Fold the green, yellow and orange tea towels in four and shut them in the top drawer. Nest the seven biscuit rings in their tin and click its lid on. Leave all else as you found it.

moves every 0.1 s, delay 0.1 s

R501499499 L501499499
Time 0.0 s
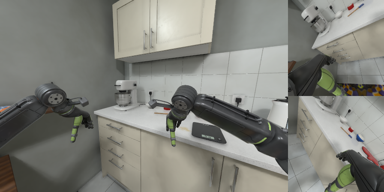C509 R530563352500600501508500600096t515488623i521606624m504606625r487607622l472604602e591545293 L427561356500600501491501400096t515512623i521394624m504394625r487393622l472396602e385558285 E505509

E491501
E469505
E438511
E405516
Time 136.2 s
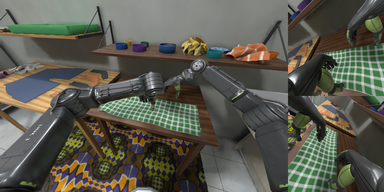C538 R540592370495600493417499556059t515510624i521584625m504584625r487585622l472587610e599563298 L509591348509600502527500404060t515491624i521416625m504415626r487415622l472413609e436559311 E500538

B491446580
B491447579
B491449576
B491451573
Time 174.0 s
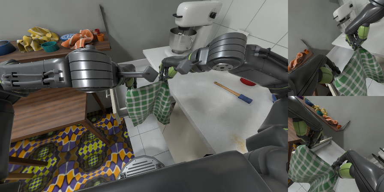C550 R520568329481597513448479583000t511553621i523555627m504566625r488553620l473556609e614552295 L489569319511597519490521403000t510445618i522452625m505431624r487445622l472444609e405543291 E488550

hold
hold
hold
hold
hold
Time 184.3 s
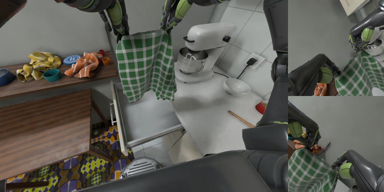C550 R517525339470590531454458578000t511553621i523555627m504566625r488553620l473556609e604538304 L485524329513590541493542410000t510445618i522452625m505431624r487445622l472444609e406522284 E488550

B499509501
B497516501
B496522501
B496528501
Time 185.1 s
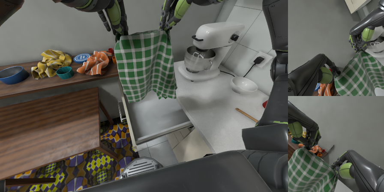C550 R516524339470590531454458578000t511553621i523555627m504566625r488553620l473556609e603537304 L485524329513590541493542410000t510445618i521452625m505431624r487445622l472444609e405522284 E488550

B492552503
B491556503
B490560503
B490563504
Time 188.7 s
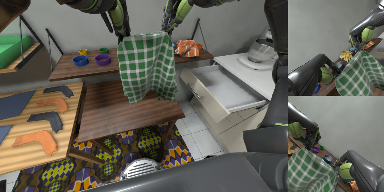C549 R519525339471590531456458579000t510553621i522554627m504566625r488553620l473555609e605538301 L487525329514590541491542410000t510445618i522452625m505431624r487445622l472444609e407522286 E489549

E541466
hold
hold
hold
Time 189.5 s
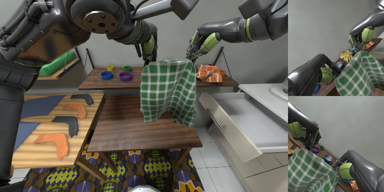C540 R539528332477590536471458586000t510553621i522554627m504566625r488553620l473555609e617541279 L506528328521590537474542413000t510445618i522452625m505431624r487445622l472444609e419526301 E500540

hold
Rt508519490i497480492m500496498r500502501l499502500
Rt505495502i499501500m500508501r499517504l498512502
Rt502460506i501531502m500525502r500532504l497530501
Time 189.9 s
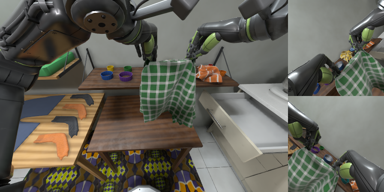C540 R539528332477590536471458586000t510553621i522554627m504566625r488553620l472555609e617541279 L506528328521590537474542413000t510445618i522452625m505431624r487445622l472444609e419526301 E500540

Rt506442504i500540500m500531501r500541500l500539496
Rt504449500i498534498
Rt502474497i498519496m500511498r500515498l502514495 Li498512494m500502500
Rt500492498m500504499r500505499l501505498 Lt505516508i501494503m499498503r500502500l500502500
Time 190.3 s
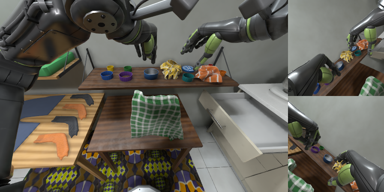C540 R539528332477590536471458586076t515502626i522591628m504596626r487595623l471595607e617541279 L506528328521590537474542413000t510442617i520458622m505433623r487445622l472444609e419526301 E500540

Lt505513508i500496502m499501502r500505500l500505500
Lt505512506i500494502m500503501r500504500l500503500
Lm500505500
Lm500505500
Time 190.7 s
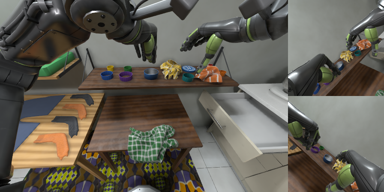C540 R539528332477590536471458586090t515494624i521599625m504599625r487600622l472598606e617541279 L506528328521590537474542413000t510450622i521454624m504433625r487449622l472448609e419526301 E500540

Lm500505500
Lt504506502i501496501m500505500
Lm500505500
Lt504506502m500505500
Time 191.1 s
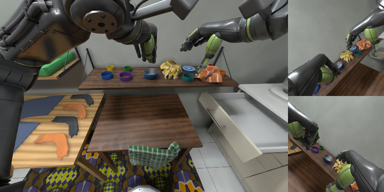C540 R539528332477590536471458586090t515494624i521599625m504599625r487600622l472598606e617541279 L506528328521590537474542413000t510451622i521454624m504439625r487450622l472447609e419526301 E500540

Li501495502m500506500
Lm500506499
Lt503504501i502494502m500507499
Lt503501500i501497501m500502499
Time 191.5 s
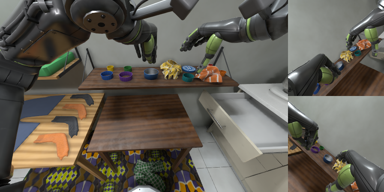C540 R539528332477590536471458586090t515494624i521599625m504599625r487600622l472598606e617541279 L506528328521590537474542413000t510454623i521454624m504444626r487450622l472447609e419526301 E500540

hold
Lt503498499
Lt503498499
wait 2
Lt502498500
E500503
E500520
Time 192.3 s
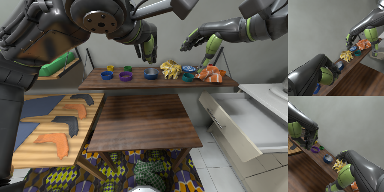C540 R539528332477590536471458586090t515494624i521599625m504599625r487600622l472598606e617541279 L506528328521590537474542413000t511456623i522452625m504445626r487450622l472447609e419526301 E500540

E500548
E500573
E500580
E500565
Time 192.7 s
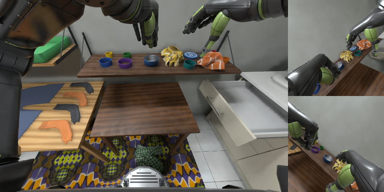C549 R539525333477590536471458586090t515494624i521599625m504599625r487600622l472598606e617538280 L506525330521590537474542413000t511456623i522452625m504445626r487450622l472447609e419522302 E500549

hold
hold
hold
hold
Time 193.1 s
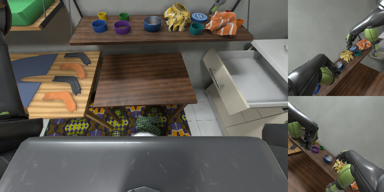C562 R539521336477590536471458586090t515494624i521599625m504599625r487600622l472598606e617534284 L506521333521590537474542413000t511456623i522452625m504445626r487450622l472447609e419518306 E500562

hold
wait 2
B497500500
B487500500
B472500500
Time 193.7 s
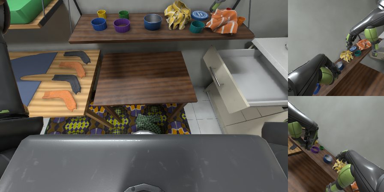C562 R539521337477590536471458586090t515494624i521599625m504599625r487600622l472598606e617534283 L506521333521590537474542413000t511456623i522452625m504445626r487450622l472447609e419518305 E500562

B458500500
B448500500
B442500500
B439500500
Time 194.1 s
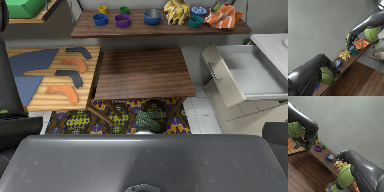C562 R539521335477590536471458586090t515494624i521599625m504599625r487600622l472598606e617533277 L506521331521590537474542413000t511456623i522452625m504445626r487450622l472447609e419517300 E500562

B441500500
B447500500
B457500500
B470500499
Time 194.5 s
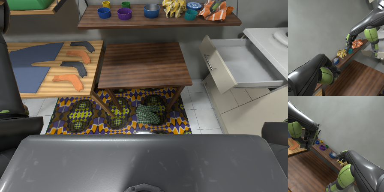C562 R539520337477590536471458586090t515494624i521599625m504599625r487600622l472598606e617534285 L506520334521590537474542413000t511456623i522452625m504445626r487450622l472447609e419518307 E500562

B484500499
hold
hold
hold
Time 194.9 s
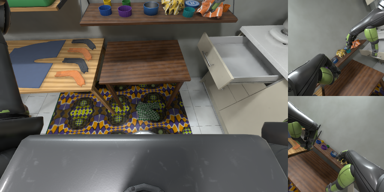C562 R539520337477590537471458586090t515494624i521599625m504599625r487600622l472598606e617534286 L506520334521590538474542413000t511456623i522452625m504445626r487450622l472447609e419518308 E500562

hold
hold
hold
hold
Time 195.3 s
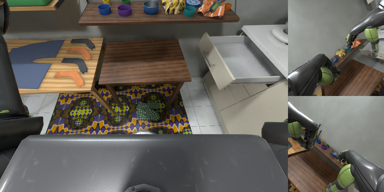C562 R539521336477590536471458586090t515494624i521599625m504599625r487600622l472598606e617534283 L506521333521590537474542413000t511456623i522452625m504445626r487450622l472447609e419518305 E500562

hold
hold
hold
Lt502501500i501497501m500499499r500497500l500498500
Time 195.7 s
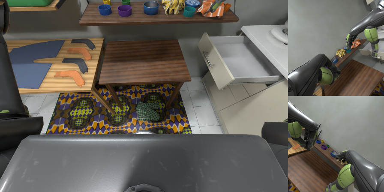C562 R539521337477590536471458586090t515494624i521599625m504599625r487600622l472598606e617534284 L506521333521590537474542413000t511456623i522452625m504445626r487450622l472447609e419518306 E500562

Lt502512501i502488503m500493500r500492501l499491501
R499498497 Lt502524502i501476502m500480502r500481501l499482501
Lt501525501i501476501m501484500r500479500l500480500
Li500483498m501488499r501486499
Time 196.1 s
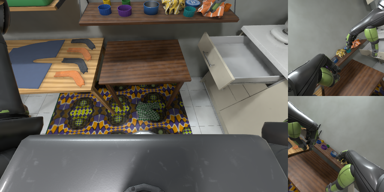C562 R539521337477590536471458586090t515494624i521599625m504599625r487600622l472598606e617534284 L506521333521590537474542413005t513463624i523445627m504441625r487444622l471441610e419518306 E500562

L499499499t501507499i498491498m500494499r500491499l501491499
Lt501502500r500495500l501495499
hold
Li499500500
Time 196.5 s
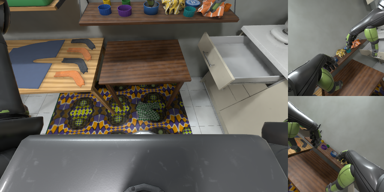C562 R539521337477590536471458586090t515494624i521599625m504599625r487600622l472598606e617534284 L506521333521590537474542413045t514483624i522423626m504424625r487424622l472422609e419518306 E500562

hold
Lt501500500
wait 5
L498499498
hold
hold
hold
B501497497
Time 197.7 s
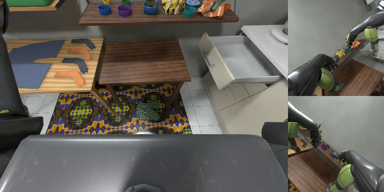C562 R539520337477590536471458586090t515494624i521599625m504599625r487600622l472598606e617534284 L506520333521590537474542413046t515484624i521423626m504423626r487423622l472421609e419518306 E500562

B505489489
B510477477
B515466466
B519456457
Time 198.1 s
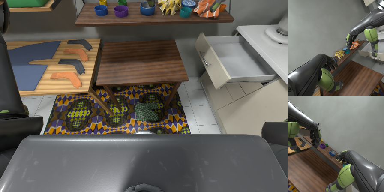C562 R539520337478590537471458586090t515494624i521599625m504599625r487600622l472598606e620534285 L506520333522590538474543413046t515484624i521423626m504423626r487423622l472421609e422518307 E500562

B522449450
L503499499 B523445447
B523446447
B522448449
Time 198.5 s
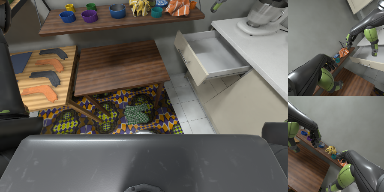C562 R540521337477590536472458586090t515494624i521599625m504599625r487600622l472598606e617534283 L507521333521590537474542413046t515484624i521423626m504423626r487423622l472421609e419518305 E500562

B519454454
B516461461
B512472472
B507484484
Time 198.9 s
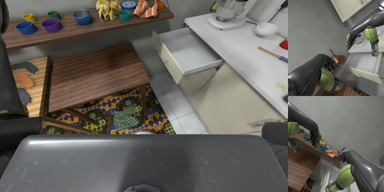C562 R539521336477590536471458586090t515494624i521599625m504599625r487600622l472598606e618533282 L506521332521590537474542413046t515484624i521423626m504423626r487423622l472421609e420518306 E500562

hold
hold
hold
hold
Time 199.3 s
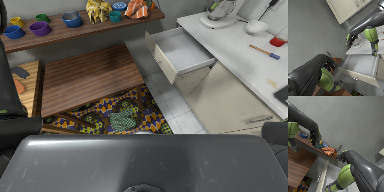C562 R538520336477590536471458586090t515494624i521599625m504599625r487600622l472598606e615533284 L505520332521590537474542413046t515484624i521423626m504423626r487423622l472421609e417518305 E500562

hold
hold
hold
hold
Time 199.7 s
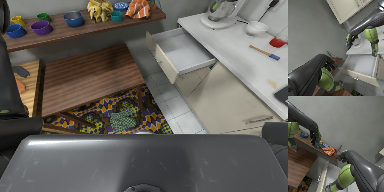C562 R539521337477590536471458586090t515494624i521599625m504599625r487600622l472598606e617534284 L506520333521590537474542413046t515484624i521423626m504423626r487423622l472421609e419518306 E500562

hold
hold
R499499499 L499499499 E504499
E520498
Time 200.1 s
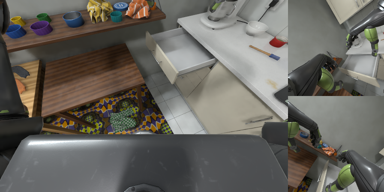C562 R539520336477590536471458586090t515494624i521599625m504599625r487600622l472598606e617534284 L506520333521590537474542413046t515484624i521423626m504423626r487423622l472421609e419518306 E500562

E547496
E578494
E608491
E633489
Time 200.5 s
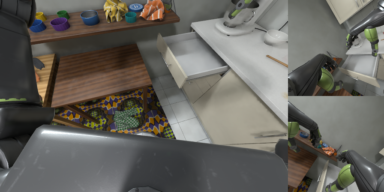C561 R555521329483590539485458590090t515494624i521599625m504599625r487600622l472598606e623534264 L522521331527590533460542418046t515484624i521423626m504423626r487423622l472421609e431518317 E509561

E651488
E659487
E658487
E648488
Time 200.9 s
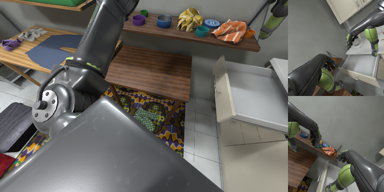C558 R600522279509590542539458582090t515494624i521599625m504599625r487600622l472598606e619535186 L574522299541590512421542456046t515484624i521423626m504423626r487423622l472421609e493519340 E544558

E630489
E604492
E572494
hold
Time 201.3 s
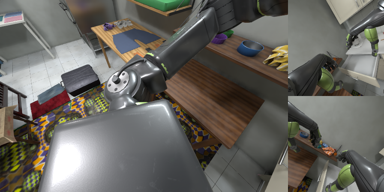C555 R610523214531590530578458546090t515494624i521599625m504599625r487600622l472598606e574536127 L599523246541590487410542507046t515484624i521423626m504423626r487423622l472421609e554520325 E578556

hold
hold
hold
hold
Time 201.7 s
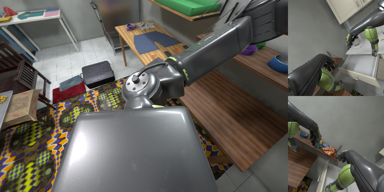C555 R606523199534590526584458535090t515494624i521599625m504599625r487600622l472598606e559536118 L600523232539590481411542520046t515484624i521423626m504423626r487423622l472421609e567520317 E586555

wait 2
L497502510500499501500
L496506520501498502500
L495510530501496502500
L494513538501495503500
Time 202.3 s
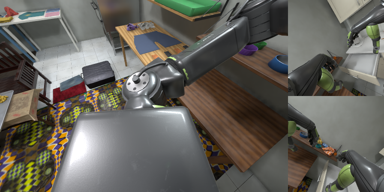C555 R606523199534590526584458535090t515494624i521599625m504599625r487600622l472598606e559536118 L600524235538591482411541519046t515484624i521423626m504423626r487423622l472421609e566522320 E586555

L493515544501495504500
L493516546502494505500
L493517547502494505500
L493517546502494504500e476516534
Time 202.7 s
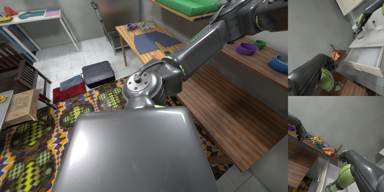C555 R606523199534590526584458535090t515494624i521599625m504599625r487600622l472598606e559536117 L598530250535593486408537513046t515484624i521423626m504423626r487423622l472421609e560528333 E586555

L493516546502494504500e472514533
L493516546502494505500
L493516546502494505500
L493517546502494505500
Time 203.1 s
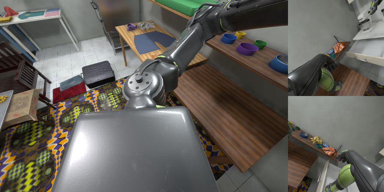C555 R606523199534590526584458535090t515494624i521599625m504599625r487600622l472598606e559536117 L595538273529595492404529504046t515484624i521423626m504423626r487423622l472421609e548534347 E586555

L494516546502494504500
L494516546502494504500
L493517545502494504500
L493518545502494505500
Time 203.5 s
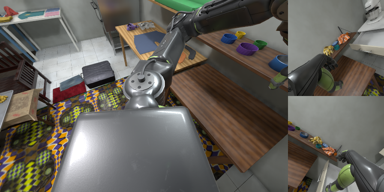C555 R606523199534590526584458535090t515494624i521599625m504599625r487600622l472598606e559536117 L593545291524597496403524497046t515484624i521423626m504423626r487423622l472421609e533542357 E586555

L492520544501494505500
L491523542501494504500
L489526540501493503500
L489527538501493504500
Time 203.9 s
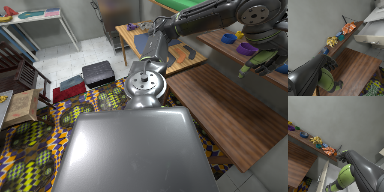C555 R606523199534590525584458535090t515494624i521599625m504599625r487600622l472598606e559536117 L590554310517599499402517489046t515484624i521423626m504423626r487423622l472421609e515547364 E586555

L488530536500494504500
L487533534500494503500
L486534531500494503500
L485535529500494503500
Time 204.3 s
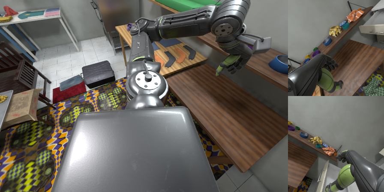C555 R606523199534590525584458535090t515494624i521599625m504599625r487600622l472598606e559536117 L585569329511599501403511479046t515484624i521423626m504423626r487423622l472421609e495548365 E586555

L485537528500494503500e468497495
L485538527499494503500e473497494
L485537526499494503500e477495494
L484538525500494503500e481494494
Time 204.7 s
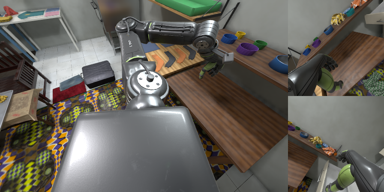C555 R607523199534590525584458535090t515494624i521599625m504599625r487600622l472598606e559536117 L579586341506600501405506470046t515484624i521423626m504423626r487423622l472421609e481547363 E586555

L484540522500495502500e483497495
L484542518500495502500
L484543512500496501500
L483546507500497501500
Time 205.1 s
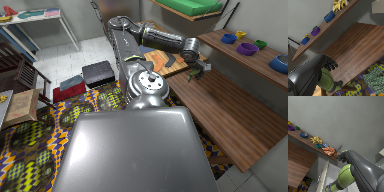C555 R607523199535590525584458535090t515494624i521599625m504599625r487600622l472598606e560536117 L572604351502600500407502463046t515484624i521423626m504423626r487423622l472421609e474545360 E586555

L484546502500498501500
L484546497500499501500
L485545493
L485545491500499500500
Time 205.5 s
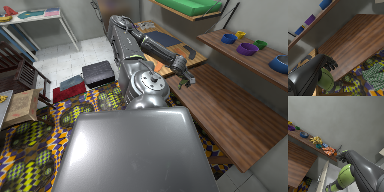C555 R607523199535590525584458535090t515494624i521599625m504599625r487600622l472598606e559536117 L566625353500600500408500460046t515484624i521423626m504423626r487423622l472421609e475544361 E586555

L485546490
L486546490
L488546490
L490546490
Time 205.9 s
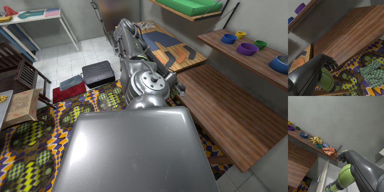C555 R607523199535590525584458535090t515494624i521599625m504599625r487600622l472598606e559536117 L560645349500600500409500459046t515484624i521423626m504423626r487423622l472421609e482549363 E586555

L493546489
L495546488
L497547487500500501500e544529497
L499547486e536537493
